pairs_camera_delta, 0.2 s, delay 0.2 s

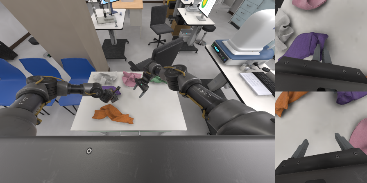R -2 9 826, -45 69 57, -53 -72 45, 88. L -197 32 830, 7 1 100, 49 87 -4, 7. Base. Camera 1553, 0 -53 -85

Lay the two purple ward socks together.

R: position x=+0 y=+0 z=+0 | L: position x=-5 y=-15 z=-11 rotation rx=-11.3 ry=+5.6 rz=-4.6 grip=-1 | base forward=+0 left=+0 turn_left=+0.0
